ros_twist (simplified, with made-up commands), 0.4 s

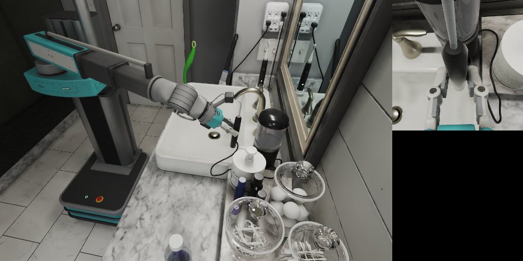R 350 871 224, -14 80 -58, 99 9 -11, 21. Camera 905 853 672, -75 -15 -64, -19 98 -1

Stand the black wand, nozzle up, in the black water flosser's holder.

twist: {linear: {x: -0.011, y: 0.026, z: 0.005}, angular: {x: 0.06, y: -0.24, z: 0.05}}
gripper: {position: 0.000}
